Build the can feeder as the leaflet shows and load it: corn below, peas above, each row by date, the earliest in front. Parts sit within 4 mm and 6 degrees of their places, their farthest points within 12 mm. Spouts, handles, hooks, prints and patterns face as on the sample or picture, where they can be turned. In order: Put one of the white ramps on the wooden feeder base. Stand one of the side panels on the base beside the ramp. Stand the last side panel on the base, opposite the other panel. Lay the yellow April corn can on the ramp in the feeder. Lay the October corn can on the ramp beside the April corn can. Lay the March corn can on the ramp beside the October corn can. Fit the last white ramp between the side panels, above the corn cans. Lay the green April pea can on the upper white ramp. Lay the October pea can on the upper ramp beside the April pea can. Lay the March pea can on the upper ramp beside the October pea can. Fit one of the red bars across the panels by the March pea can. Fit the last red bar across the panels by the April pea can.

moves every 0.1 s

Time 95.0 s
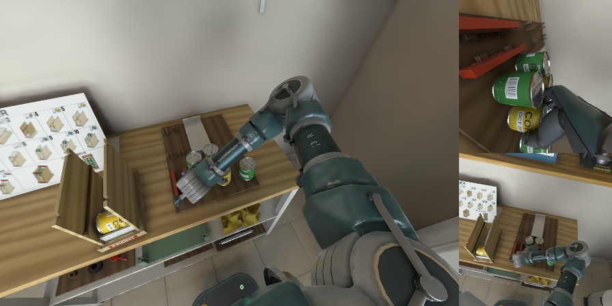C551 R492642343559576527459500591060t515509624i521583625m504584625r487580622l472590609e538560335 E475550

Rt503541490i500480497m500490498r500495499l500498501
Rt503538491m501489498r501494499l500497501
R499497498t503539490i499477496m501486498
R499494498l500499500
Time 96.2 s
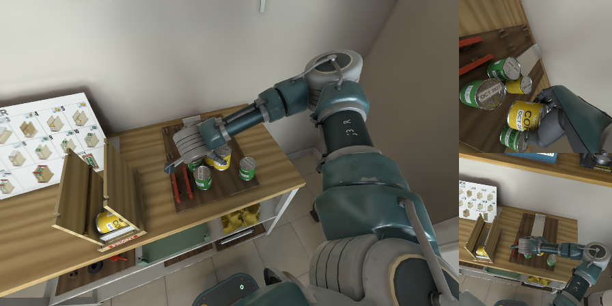C551 R492619349551586509466511593057t517511625i521583625m504583625r488580621l472587610e551546334 E475550

R509484542479507519500
R513491550479506523500
R519499554481503526500
R525506554483500527500
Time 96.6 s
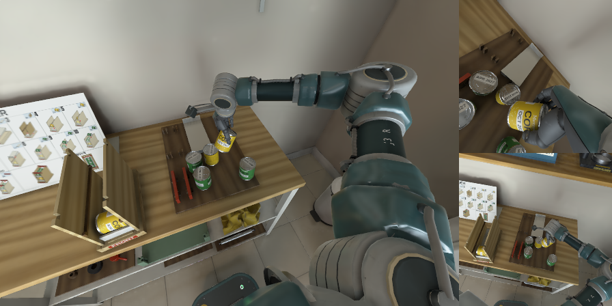C551 R497618369519595477465528589057t516511625i521583625m503583625r488580621l472586610e571549327 E475550

R532513550486497528500e533519483
R538518544489495530500e527521485
R545522535492494531500
R550525525494495532500
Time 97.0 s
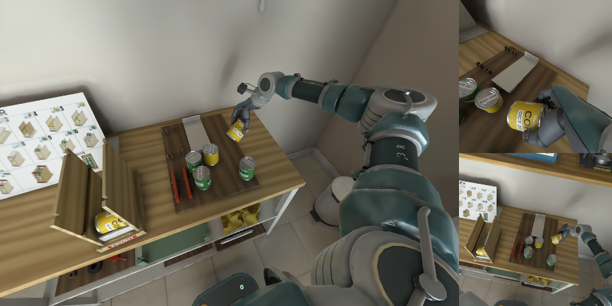C551 R512625386480590461447523581057t516511625i521583625m503583625r488580621l472586610e583558320 E475550

R553529513497496532500
R551531503500498532500
R543530496503500529500
R533526493504501525500e499540488
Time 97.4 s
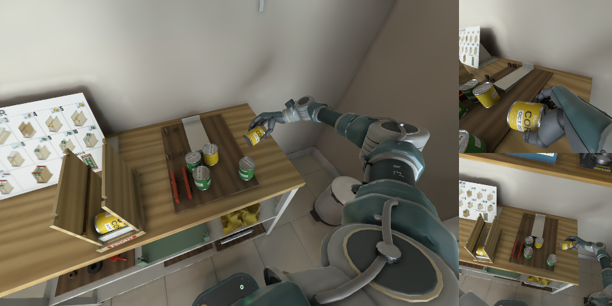C551 R530637388444573460440497580057t516511625i521583625m503583625r488580621l472586610e588573314 E475550

R520519492503501518500e494534493
R511514493502502511500e495523494
R503506496
hold
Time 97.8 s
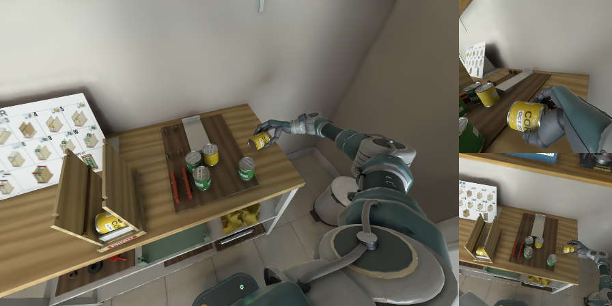C551 R534642386433565464443487581057t516511625i521583625m503583625r488580621l472586610e588583310 E475550

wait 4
R499498498
hold
R500498498
Rt500539490m501488498l500499500
hold
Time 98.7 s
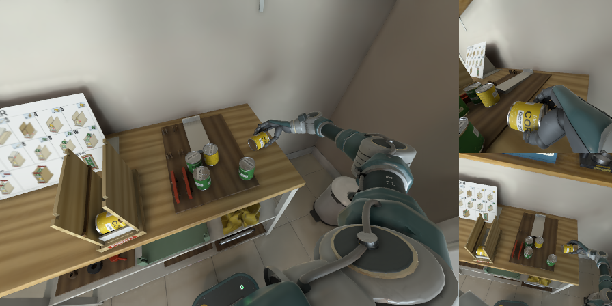C551 R534642386433565463443487581057t515511625i521583625m504583625r488580621l472585610e588583311 E475550

R499498498
R499499498500500501500
R499502497
R498506497500499501500
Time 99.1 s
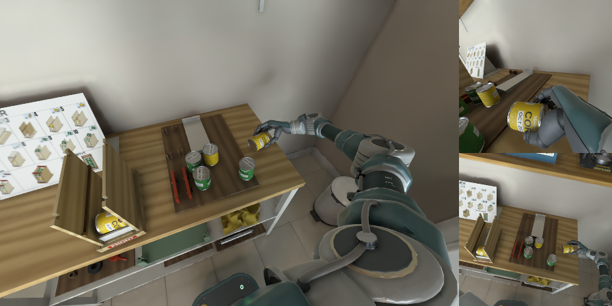C551 R534643386433564463443486581057t514511625i521583625m504583625r488580621l472585610e588583311 E475550

R497510497499499502500e487515503
R497511497499499502500e485517504
R498510497499499501500t503539490r500494500l500499500e486514503
R499506497
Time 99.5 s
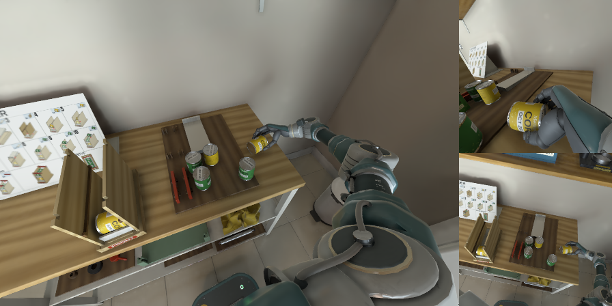C551 R533647386432562461442486580057t514511625i521583625m504583625r487580621l472585610e583589311 E475550

R499504497
hold
hold
Rt501530494i500483498m501491499r500496499
Rt500511499i500494500m500497500r500498500e495506501
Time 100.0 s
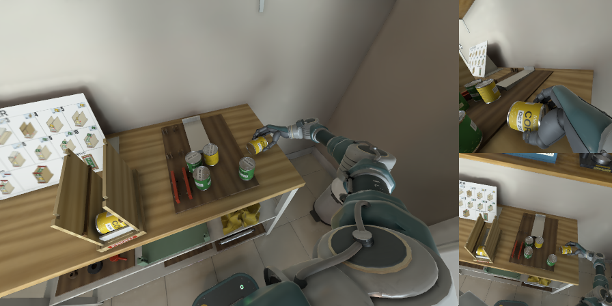C551 R533649386432562461442486580057t515511625i521583625m504583625r487580622l472584610e583590312 E475550

Rt500499500i500501500m500501500r500501500
Rt500499500i500501500m500501500r500501500l500502500
R500498498t500499500i500502500m500502500r500502500
Rt500499500i500502500m500502500r500503500l500503500
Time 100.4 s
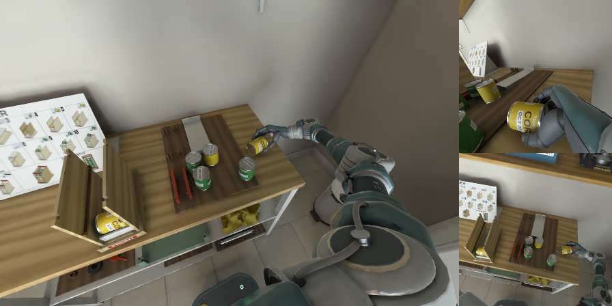C551 R533649386432562461442486580062t515508625i522585625m504586626r487582622l472586610e582591311 E475550

R498498497500500496500t500495500i500505500m500505500r500506500l500504499
R495497496500500490500t500491500i499508500m500508500r500509500l501506498e511495494
R493496496501501481500t500494500i499505500m500505500l501504499e517487493
R491496496501501474500t500498500i500501500m500501500l501501500
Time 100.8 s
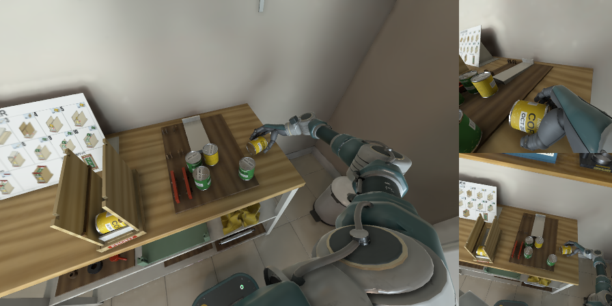C551 R532648385446575462441498580076t515501625i521592625m504592626r487591622l473592608e587588309 E475550

R489495495501499470500r501501500l500501500
R487497495501497469500i500499500
R487498495501496468500t500501500
R488499495500495468500
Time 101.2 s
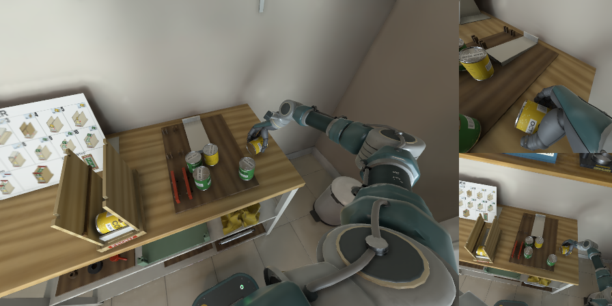C551 R528648383486591461442525578074t515502625i521591625m504591626r488591622l473592608e589577312 E475550

R488499496500493470500
R489499496500492472500
R492499496500494478500
R495499497500496486500
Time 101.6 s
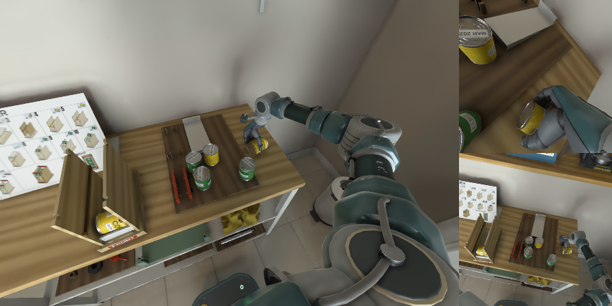C551 R526648382523589461448545573074t515502625i521591625m504591626r488591622l473593608e580575320 E475550

R498500498500497493500
hold
hold
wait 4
R500500498
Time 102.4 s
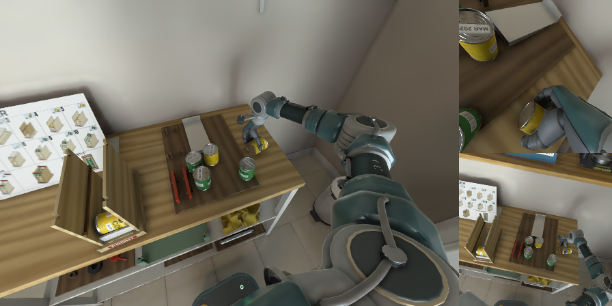C551 R526648382527588462448547572074t515502625i521591625m504591626r488591622l473593608e578575321 E475550

hold
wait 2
Rt500504500i500495500m500495500r500495500l500495501
hold
Rt499504500i500496500m500495500r500495500l500495501
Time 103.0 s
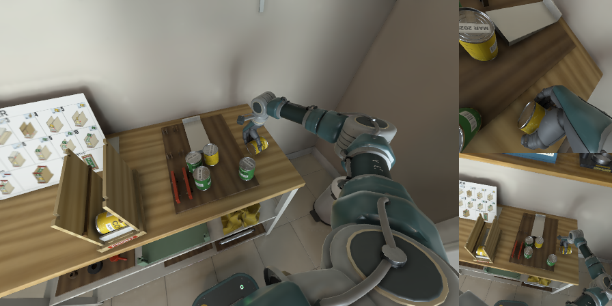C551 R526648382527588462448547572067t516505625i521587625m504588626r488587622l473588609e578575321 E475550

Rt499504500i500495500m500495500r500495500l500495500
Rt500504500m500495500r500495500l500495500
Rt500504500i500495500m500495500r500495500l500496500
Rt500506500i500497500m500498499r500499500
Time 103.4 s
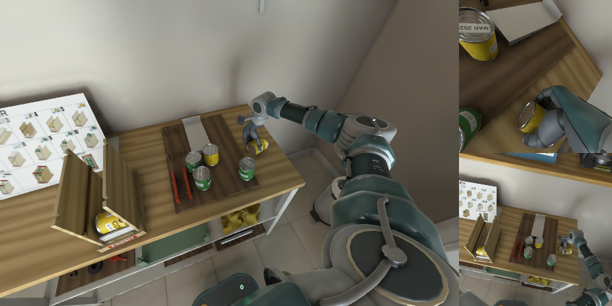C551 R526648382527588462448547572061t515507625i521584625m504584626r488583622l473583609e578575321 E475550

Rt501521498i500490499m500495499r500498500
Rt502536493i500483498m500492498r500496499l500499500
Rt502539491i500481497m500490498r500495499
R499497499t502540490i500478496m501486497l500498500
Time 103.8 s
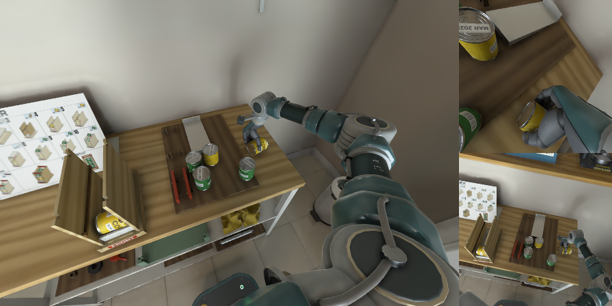C551 R526648382527588462448547572058t516510624i521583625m504583625r488583622l473581609e578575321 E475550

R499493498i499477496r500494500l500497500
R497485496
R494475495t501539490e503489501
R488464492
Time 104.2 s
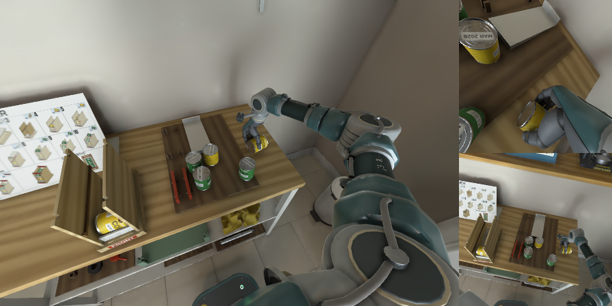C551 R525643381527588462448547572057t516511625i520583625m504583625r487582622l473579609e579572321 E475550

R480457487500499500500
R470455481499499500500
R463457475499499500500
R457460471499499500500
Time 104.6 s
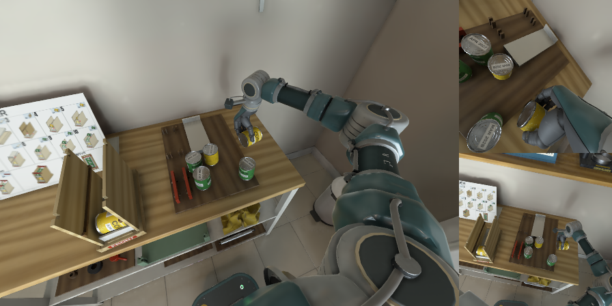C551 R514625374528588462447547571057t516511625i520583625m504583625r487582622l473579609e578567322 E475550

R455462470499498500500e483489511
R454464468e478489513
R453466467499499500500t500539490i500477496r501494499e475491513
R453467467499499500500e472492513
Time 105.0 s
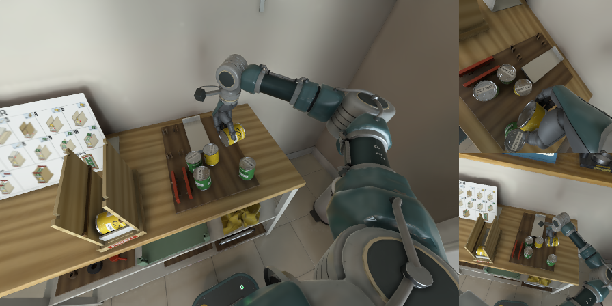C551 R497611362528588462446547570057t516511625i520583625m504583625r487582622l473579609e570563328 E475550

R453467467500498500500e469489513
R453468466
R453468465500499500500
R456470467
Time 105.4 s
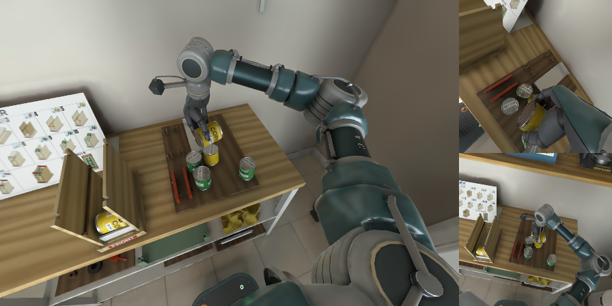C551 R475596347529588463445547568057t516510625i521583625m504583625r488582622l473579609e555558333 E475550

R461472470500499500500
R470479476
R480485483t499539490l500499500
R490492491
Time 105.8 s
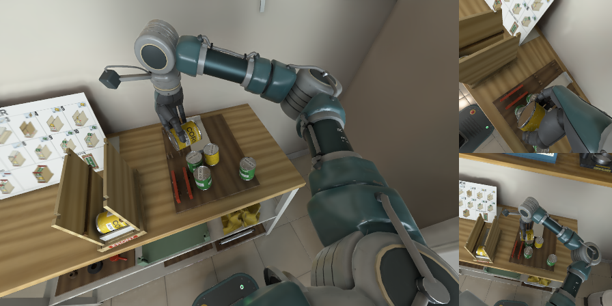C551 R462587337530588463444547568057t515510625i521582625m504583625r488582622l473579609e543554335 E475550

R496496496
hold
hold
hold
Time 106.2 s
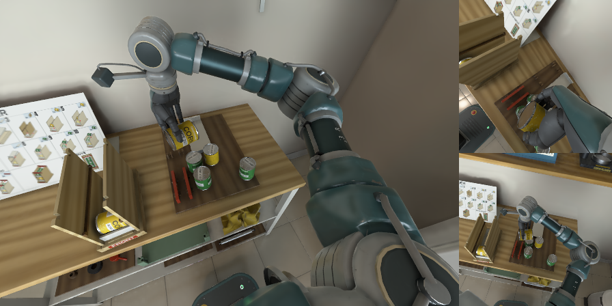C551 R461586336530588463444547568057t515510624i521582625m504583625r488583622l473579609e542554335 E475550

B501504496
B505514486
B511528471
B517542458
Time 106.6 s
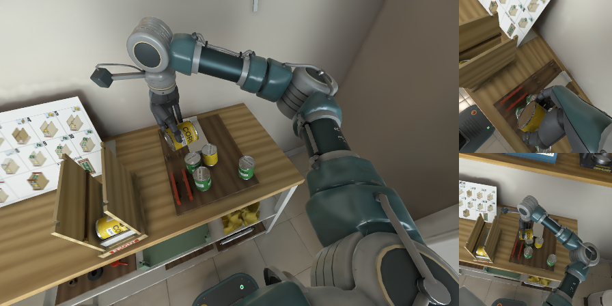C551 R460586336529588463444547568057t514510624i521582625m504583625r488583622l473579609e539554335 E475550

B521551450
B523554447
B523552448
B520545453
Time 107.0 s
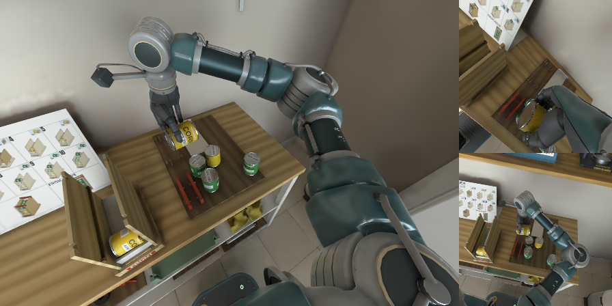C551 R461586336530588463444548568057t514510624i521582625m504583625r488583622l473579609e542554336 E475550

B515534463
B508521478
hold
hold
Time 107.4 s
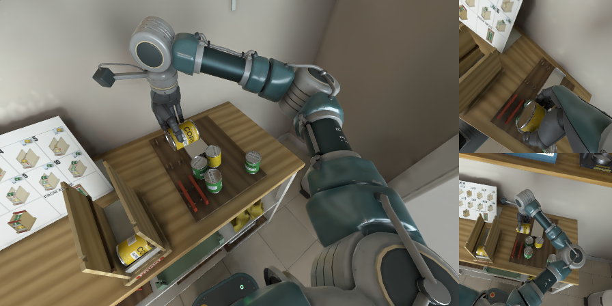C551 R462586336530588463444548568057t514510624i521582625m504583625r488583622l473579609e543554335 E475550

hold
hold
R497500499
hold
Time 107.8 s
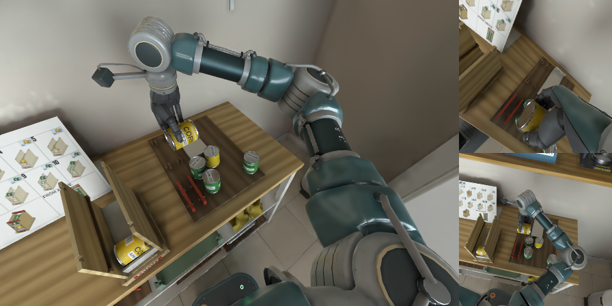C551 R461586336530588463444547568057t514510624i521582625m504583625r488583622l473579609e542554335 E475550

hold
hold
hold
R494498494t502540490l501498500
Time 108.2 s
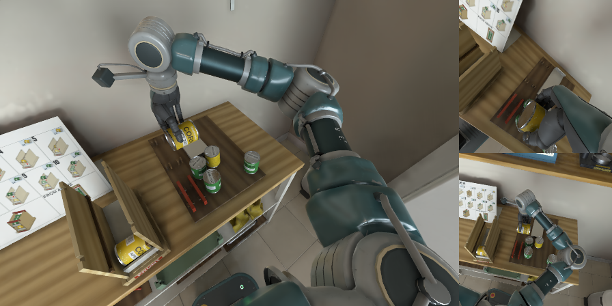C551 R461586336530588463444547568057t514510624i521582625m504583625r488583622l473579609e542554335 E475550

R487498488
R477496479500499499500
R468495471
R460494463501499499500
